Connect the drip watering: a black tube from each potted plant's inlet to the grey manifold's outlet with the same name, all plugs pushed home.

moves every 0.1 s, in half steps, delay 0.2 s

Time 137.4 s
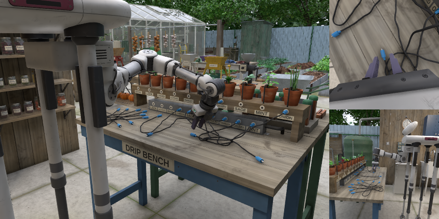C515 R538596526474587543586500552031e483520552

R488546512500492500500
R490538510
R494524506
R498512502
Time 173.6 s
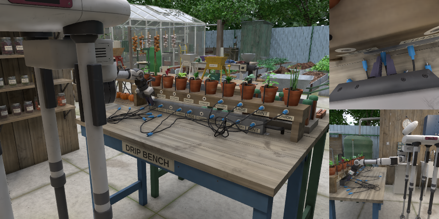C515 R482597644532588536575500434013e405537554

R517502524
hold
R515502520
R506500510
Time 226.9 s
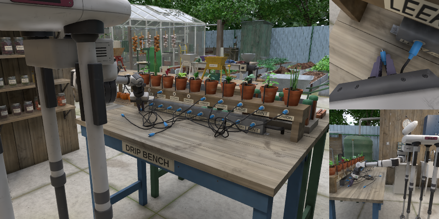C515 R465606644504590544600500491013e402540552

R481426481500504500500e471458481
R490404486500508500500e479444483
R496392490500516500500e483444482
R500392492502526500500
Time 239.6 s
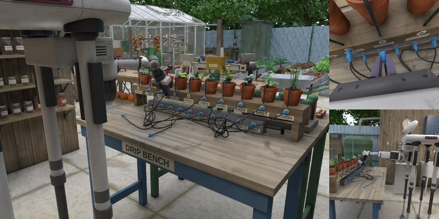C515 R509575610535584540575500434013e404524552

R516500516506500494500e510504506
R512500516
R512498514
R512498514
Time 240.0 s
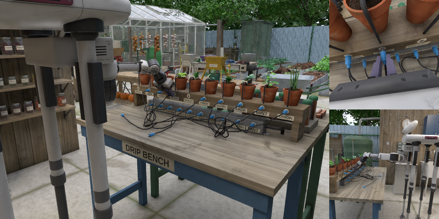C515 R513576613542577548576500435013e404528553

R510498514
hold
hold
R510498514
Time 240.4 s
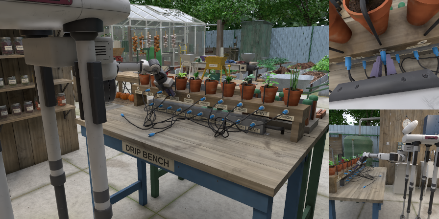C515 R514576614542577548575500434013e405527553

R514496516
R517496518
R519496521
hold
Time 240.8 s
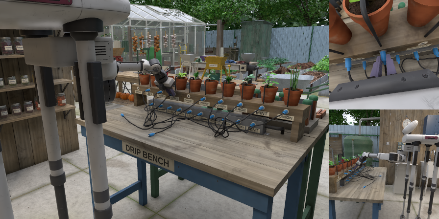C515 R514576615541578547576500434013e406527554

hold
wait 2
R508498512
R500500500
R498500498
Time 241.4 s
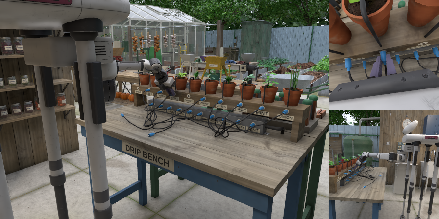C515 R514576615541579546575500434013e407527554

hold
hold
R500500498500500500518
hold
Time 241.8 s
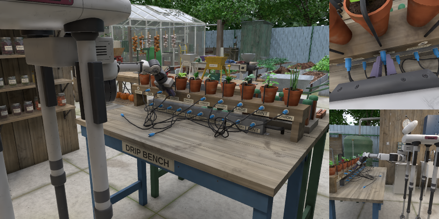C515 R514576615543576549575500434013e405528553

hold
hold
hold
hold
hold
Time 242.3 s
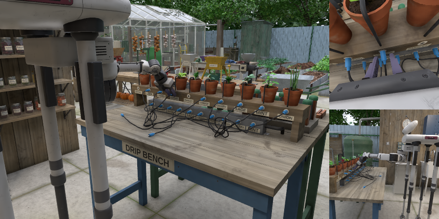C515 R514576614543576549575500434031e405528553

hold
R496494496
R492486490e490482492
R485476480500504500500e480480487
R481470469500512500500e469484481
R481474457500528502500
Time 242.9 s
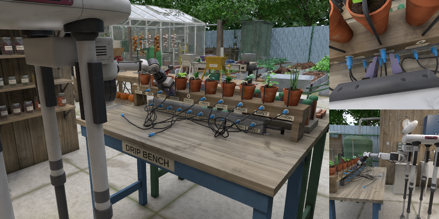C515 R513575613543576549575500434031e404527553

R484482446498544502500
R490492440496560504500
R492502434496572504500
R492506430498578504500
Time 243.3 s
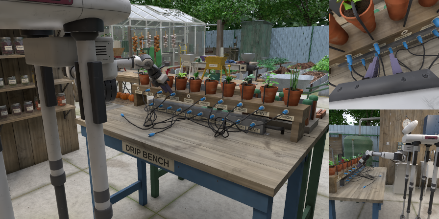C515 R509569603552577536557500418031e396526548

R490504430498578504500
R490504430498580506500e508538508
R488504430500580506500e516528512
R486504430500578506500e522522515
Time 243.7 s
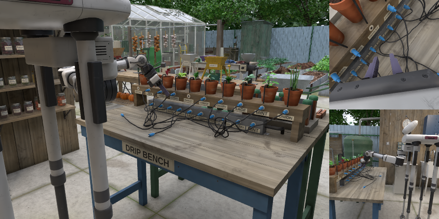C515 R507569588561579502504500400031e391536546

R484504430500578504500e527518517
R484502432502580504500e537512523
R482500435502580504500e535504521
R480502435504578506500e541502523
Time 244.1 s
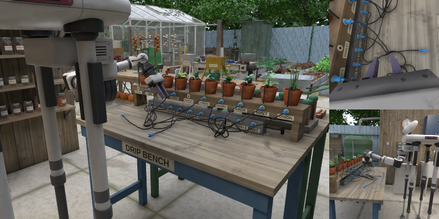C515 R504570573550581469448500415031e395541549

R480502437504578504500e539500521
R478502439504578504500e541496521
R478504441504578504500e535466519
R478512441504578502500e528438513
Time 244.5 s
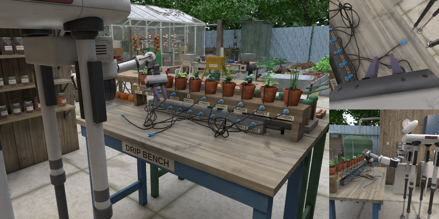C515 R499570559524583450409500458031e404542553

R478526443504578502500e526432509
R478548445504576500500e532446509
R480568449504576500500e536468511
R483580454504570498500e536502513
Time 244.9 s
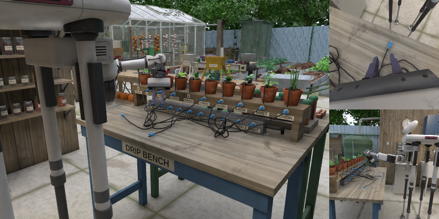C515 R494574546492585448401500515031e410532556

R485584460502560498500e532526513
R489568472502544498500e528512509
R493544482502528500500e522486505
R496518492502512500500e512484502
